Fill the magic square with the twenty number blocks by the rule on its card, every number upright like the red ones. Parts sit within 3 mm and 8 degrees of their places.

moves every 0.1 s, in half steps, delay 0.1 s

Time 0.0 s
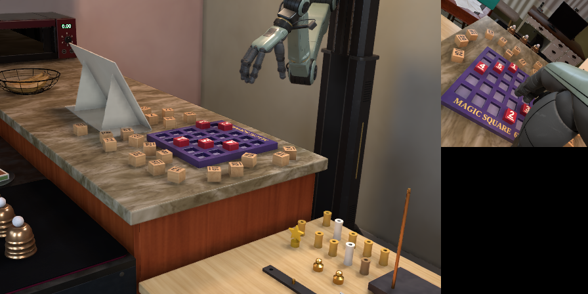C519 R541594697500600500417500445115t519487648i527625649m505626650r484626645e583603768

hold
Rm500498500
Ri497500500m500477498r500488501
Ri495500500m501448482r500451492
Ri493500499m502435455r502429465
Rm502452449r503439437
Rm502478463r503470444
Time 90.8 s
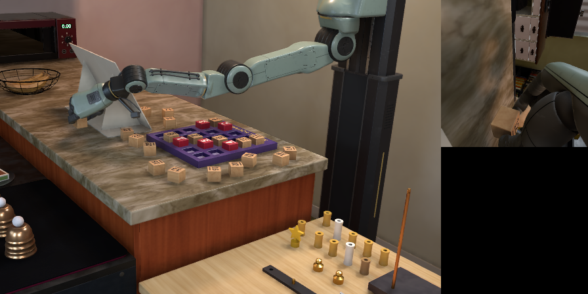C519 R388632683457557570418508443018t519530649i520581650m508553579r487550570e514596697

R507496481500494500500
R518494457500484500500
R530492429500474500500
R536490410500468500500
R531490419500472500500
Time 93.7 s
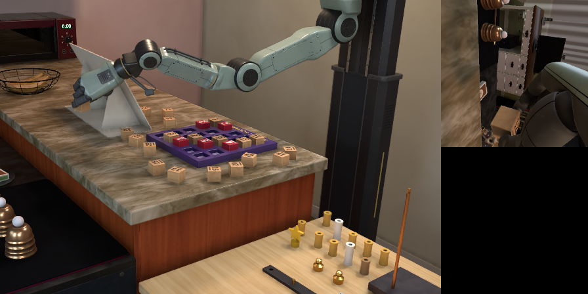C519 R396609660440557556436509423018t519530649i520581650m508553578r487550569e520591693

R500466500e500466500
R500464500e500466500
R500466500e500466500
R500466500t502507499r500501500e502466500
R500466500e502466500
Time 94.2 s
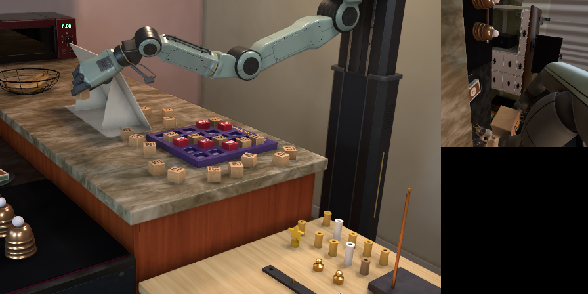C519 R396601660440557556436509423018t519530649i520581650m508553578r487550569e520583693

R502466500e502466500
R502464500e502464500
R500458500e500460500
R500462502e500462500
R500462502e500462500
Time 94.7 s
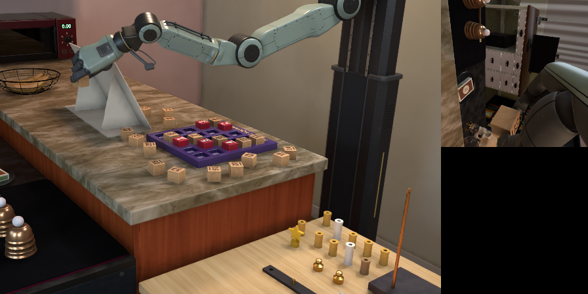C519 R396590661440557556436508423018t521530649i520581650m508553578r487551569e520571693

R500462500e500462500
R500462500t500507499e500462500
R500462500e500462500
R500462500e500462500
R500464500e500462500
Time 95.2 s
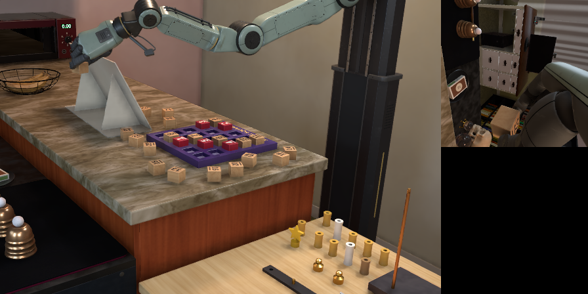C519 R396579661440557556436509423018t520530649i520581650m508553578r487551569e520561693

R500460500e500462500
R502464500e502464500
R502460500e502460500
R500458500e500456500
R500456500e500458500
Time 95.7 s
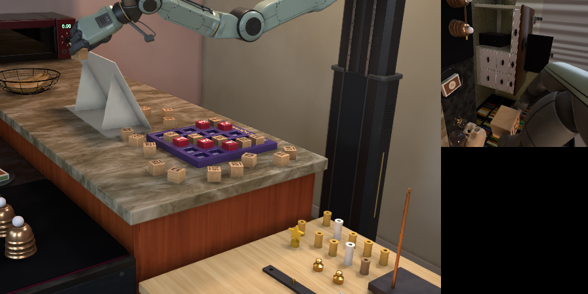C519 R396570661440557556436508423018t520530649i520581650m508553578r487551569e520552693

R500462500e500462500
R500470500e502466500
R500480500e502472500
R500490500e502484500
Rt499507498
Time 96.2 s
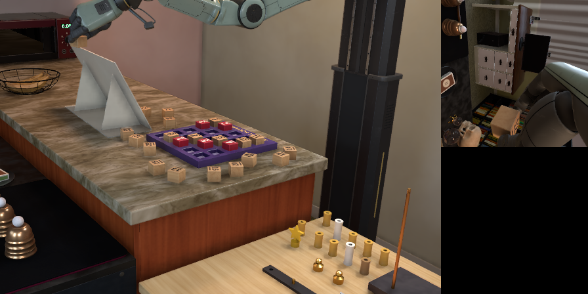C519 R396561661440557556436509423018t520530649i520581650m508553578r487551569e521541693

hold
hold
hold
hold
R511508494500496500500
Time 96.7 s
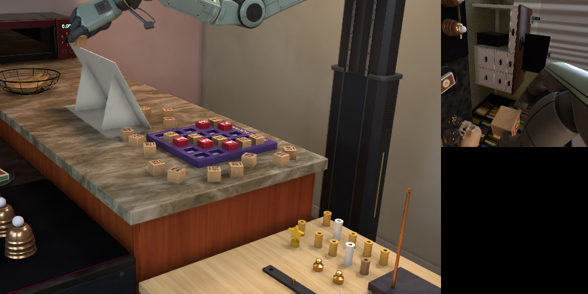C519 R396562661440557556436509423018t519530648i520581650m508553578r487551569e521541693

R527524488500492500500
R546546479500486500500
R563562471500480500500
R572574466500476502500
R576580465498476502500
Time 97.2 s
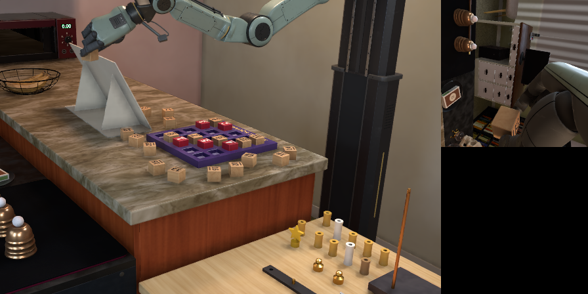C519 R409575654432557546449508414018t519530648i520581650m508553578r487551569e531562696

R576582465498476500500
R576582465500474500500
R574582465500474500500
R576584463500474498500
R576582463500476498500
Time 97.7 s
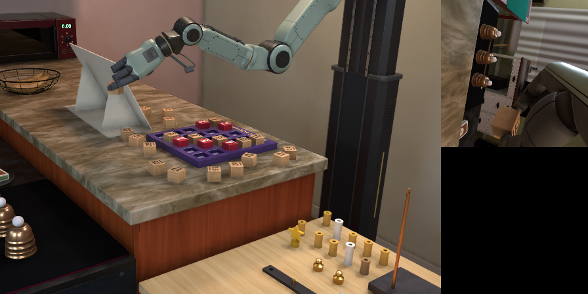C519 R429597643423557528471507405018t519530648i520581650m508553578r487551569e549581702

R574582465500476500500
R574580465498474500500t502507499
R574580465498474500500
R574582465500474498500
R574582465500474498500
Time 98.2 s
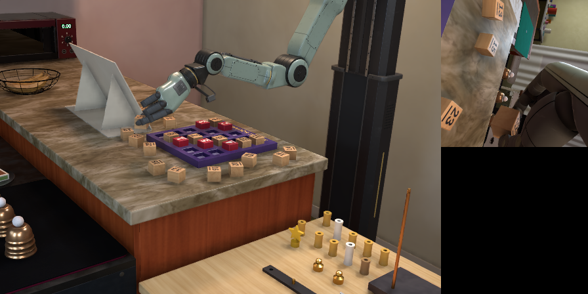C519 R450620633418557508495507400018t520530648i520581650m508553578r487551569e564593708

R568578468498476500500
R561572473500480500500
R542550480500486498500
R523530489500492498500
R507514495
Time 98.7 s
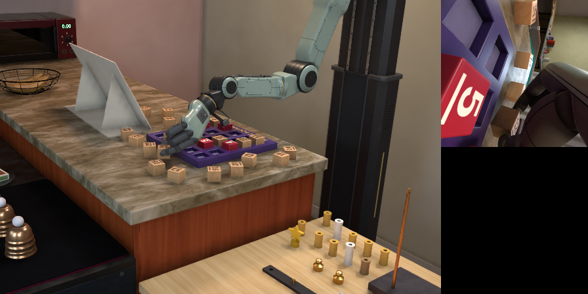C519 R463635626418557496510506401018t520530648i520581650m508553578r487551569e571596712

R502506500500498500500
R500502500
R500504500
R500504500t500506499
R500506500
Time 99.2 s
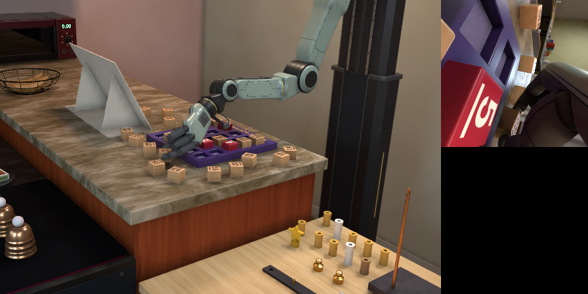C519 R464637625418557495511506401018t520530648i520581650m508553578r487551569e571597712

hold
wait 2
R500500500t500504499i501497499
Rt501500500i500499500
R500502500t500499500i500501500
Rt500499500
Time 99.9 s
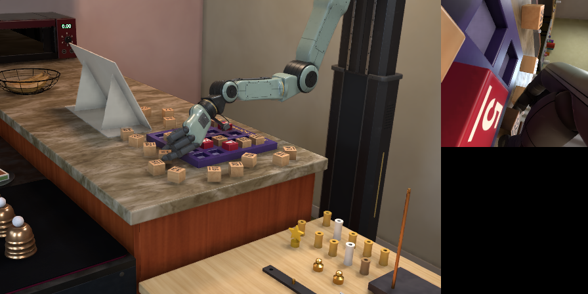C519 R464638625418557495511506401019t520529649i520582650m508553578r487551569e571597712

Rt500499500i500501500
Rt500499500i500501500
R500496500t500495500i499505500m500500501
R498494500500500498500m500499505r500498505
R498492500499500492500t499497500m500500507r500499506
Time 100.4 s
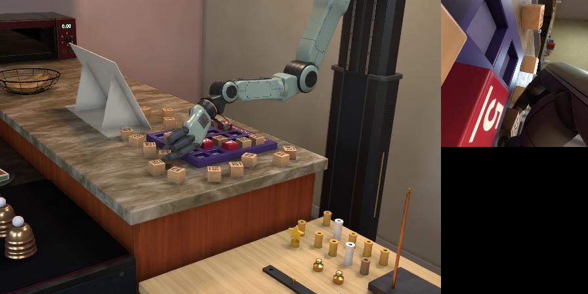C519 R464638625418558495511506401024t520526649i520585650m508553579r487551570e571596712

R498492500498500484500t499500500m500499508r500499507
R496488501498502470500m500500506r500499506
R492486501498502458500
R490482499497500452500m500500502
R490482501497498450500m500500502
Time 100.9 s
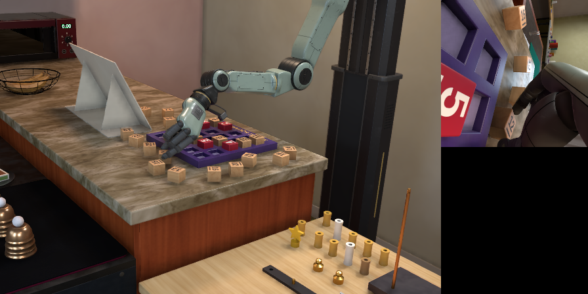C519 R463636625435576494511502401026t519525649i519588650m508552588r487548579e561591708

R490480499497498448500
R490482499497498448500
R490484501497498452500
R490486501498498456500
R492490501499498466500
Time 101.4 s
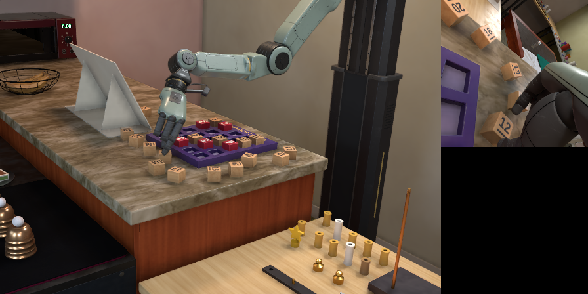C519 R462632625477597491512494401026t519525649i519588650m508552590r487548579e540574702

R494492501499498476500
R500496500498498486500
R500496500
hold
hold
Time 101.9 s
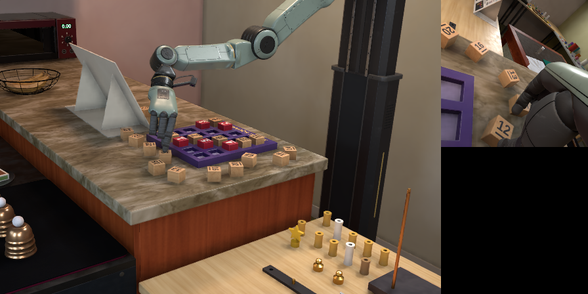C519 R462631625492599490513491401026t519525649i519588650m508552590r487548579e533567701

R500520500502502500500i500497499
R500536498502504500500t500504500i501494499
R502528498t500505500i501494500
R500510500
R500502500t500504500i500496500
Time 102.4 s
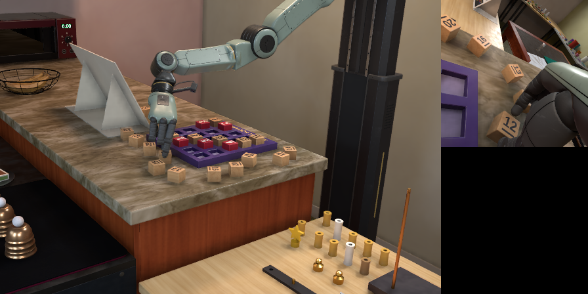C519 R462636625492599491511492401020t519528649i520583650m508552590r487548579e533566700

Rt500499500i500499500
Rt500503499i500495499m500500499
R500500500t501505499i501493499m500500496r500500497
R500494500t501506499r500500496
R502484500t501507499m500500496
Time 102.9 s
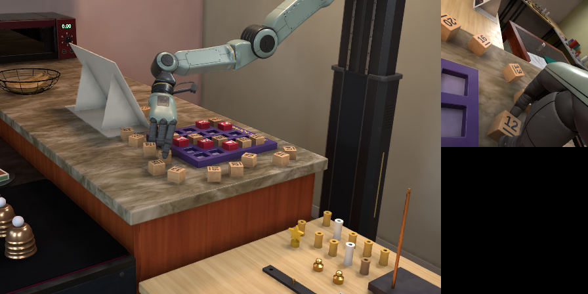C519 R462636625492599491511492401018t519529648i520581650m508552588r487548579e533566700

R502472500t500507499i500494499m500500496r500500497
R500466502m500500496r500500497
R500474500m500500496r500500497
Rm500500496r500501497
R500500500
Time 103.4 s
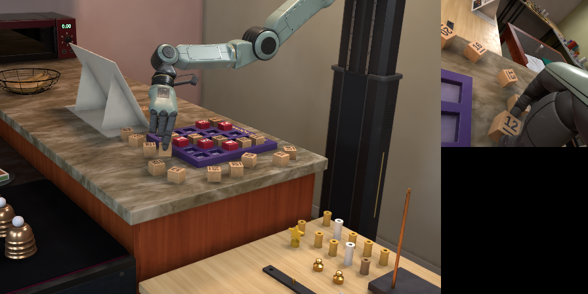C519 R462630625492599491511491401018t519529648i520581650m508552581r487548573e534568701

hold
R502496502500502500500m500501498r500501498
R511484507500508500500
R522472513500512500500
R529470520500516500500
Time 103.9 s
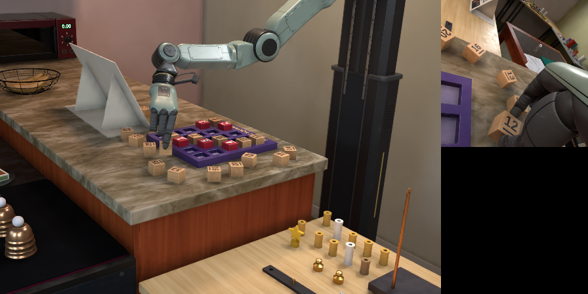C519 R464627626492599491507491401018t519529648i520581650m508553578r487550570e538573703

R536474525500520500500
R540480529500522500500
R542480528500524498500
R547482530500526498500
R554490537502530500500
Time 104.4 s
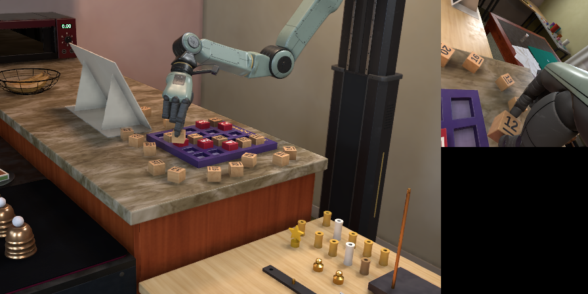C519 R474621634490599492486491401018t519530648i520581650m508553578r487550570e554588710

R563500544502534500500
R567502547500538498500
R574502552500544498500
R583502557502548498500
R590506562502552500500
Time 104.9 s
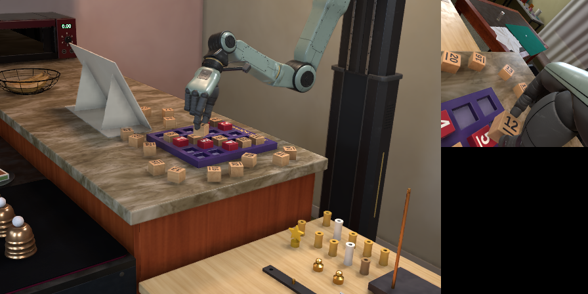C519 R492620647488599496452491413018t519530648i520581650m508553578r487550570e579601721

R592512564500554500500
R579522556500544500500
R558532540502532498500
R531540522502520498500
R509540507
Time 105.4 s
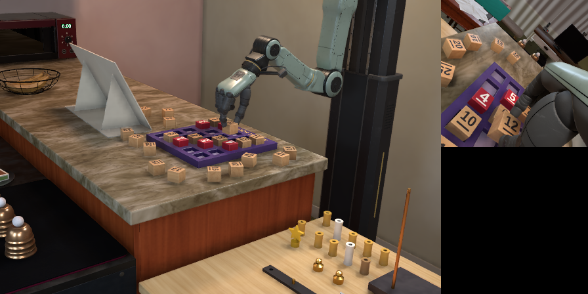C519 R513625661488599500422491439018t519530648i520581650m508553578r487550569e601605735

R500526500
hold
hold
hold
R500502500
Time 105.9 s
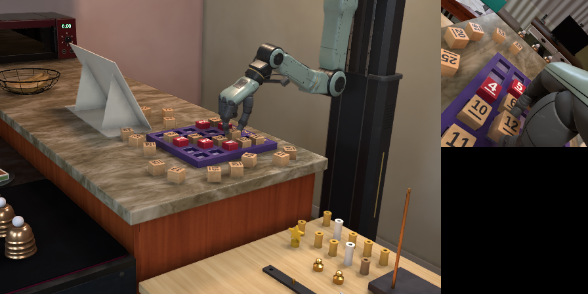C519 R513629662488599501421491440018t519530648i520581650m508553578r487550569e602606736

R500504500
R500508502
R500510502
R500512500
R500510500
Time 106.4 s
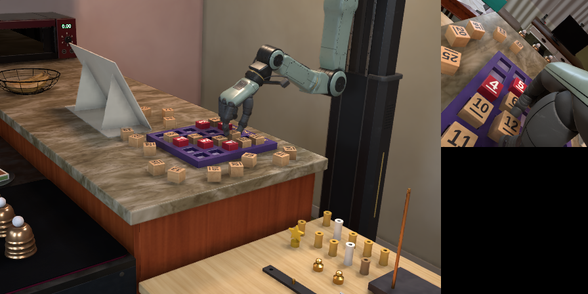C519 R513631662488599501421491440018t519530648i520581650m508553578r487550569e602606736

R500506500
hold
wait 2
R500500500t500503499i500497499
R500502500t500501500i500499500
R502502500t500499500i500501500
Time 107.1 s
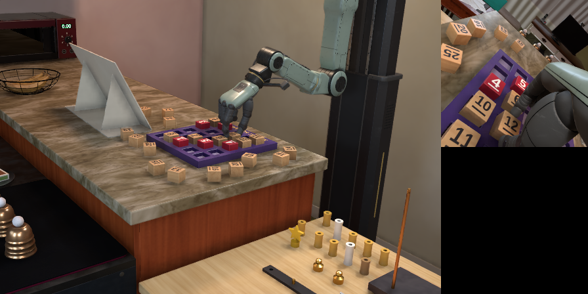C519 R513633662488599501421491440019t519529648i520581650m508553578r487550569e602606737

R502500502
R505498503t500499500i500501500
R505498503t500499500i500501500
R505494503t500495500i499505500m500500501r500500501
R502490500t500496500i499507499m500499506r500499505
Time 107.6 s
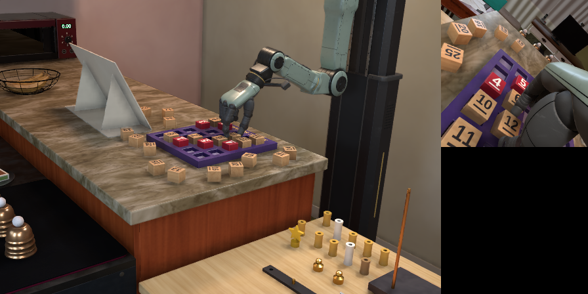C519 R514632663488599501421491440023t519527649i520584651m508553578r487550570e603606737

R497480494t500498500m500499508r500499507
R490472485500498500500i500501499m500499508r500499507
R476474461500492500500i500499500m500500506r500499505
R461482435498488498500
R447490412497486496500i500499500m499501502r500500502
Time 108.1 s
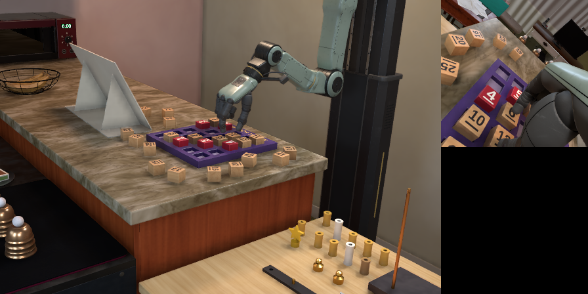C519 R510627656488599500423491437026t519525649i519588650m508552587r487548578e599605733

R437498400498484498500m499501502
R437500396498482498500
R439500397496482499500m500500501
R439502397496482499500
R440508401496482499500
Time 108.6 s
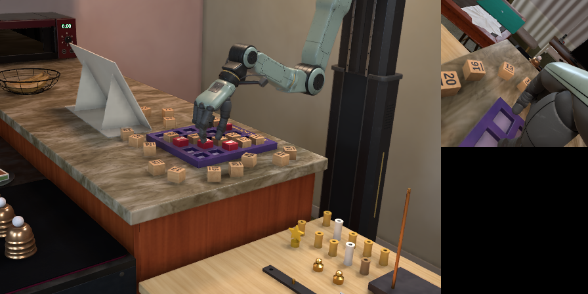C519 R493627626492600497435492424026t519525649i519588650m508552589r487549579e573597710

R445508409496484499500
R448508416496486499500
R453508422496486501500
R460508431496488501500
R463508439496490501500
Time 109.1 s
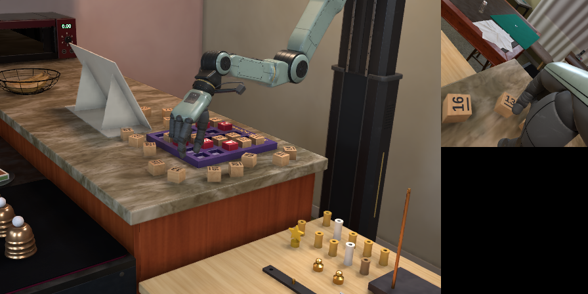C519 R479629603495600494446492416026t519525649i519588650m508552589r487549579e557582693

R464508444496492501500
R471510454498492500500
R479510467498494500500
R490506483
hold
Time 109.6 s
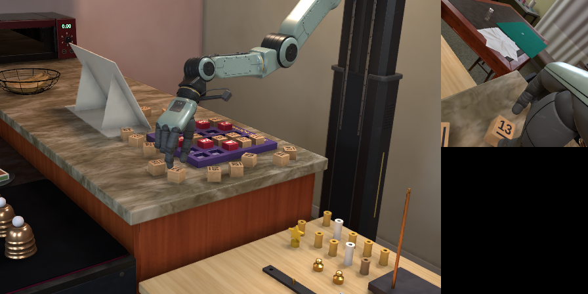C519 R473631592496600493451492413026t519525649i519588650m508552589r487549579e548570685

hold
hold
R500518500t500502500
R500534500t500505500i500496500
R500526500
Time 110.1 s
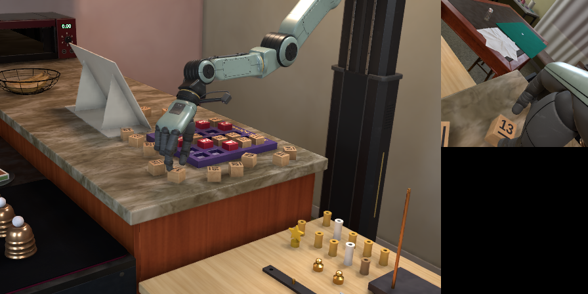C519 R473634592495600493451491413025t519526649i519588650m508552589r487549579e548570684

R500510500t500504500
Rt500504500i500496500
Ri500496500
Rt500504500
Rt500502500i500498500
R498494500t501505499i501495499m500500497r500500497
